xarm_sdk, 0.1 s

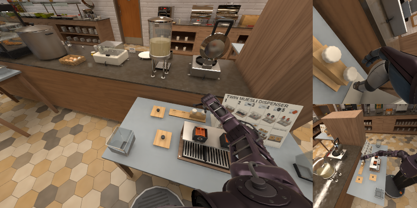R 542 -508 123, -15 -27 -95, 87 -50 0, 48, tips 12 9 105, 20 69 105, 5 70 105, -9 34 55, -18 33 50. Base. Head -14 46. Camera 129 -23 713, 68 -17 -72, -25 -97 0
arm.set_servo_cartesian([541.8, -507.8, 123.2, 179.7, 18.0, 59.8])
arm.set_gripper_position(509)
arm.move_thumb(12.4, 8.5, 104.6)
arm.move_index(20.1, 69.4, 105.4)
arm.move_middle(5.2, 69.5, 105.4)
arm.move_ring(-8.6, 33.6, 55.3)
arm.move_little(-18.0, 32.7, 49.9)
base.move(0.0, 0.0, 0.0)
head.move(-14.4, 45.8)

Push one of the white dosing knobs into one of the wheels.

arm.set_servo_cartesian([541.8, -507.5, 115.3, 179.7, 18.0, 59.9])
arm.set_gripper_position(508)
arm.move_thumb(12.5, 9.3, 104.4)
arm.move_middle(5.2, 69.6, 105.4)
arm.move_ring(-8.6, 34.0, 55.5)
arm.move_little(-17.7, 32.9, 49.7)
base.move(0.2, -0.1, 0.0)
head.move(-14.2, 45.7)
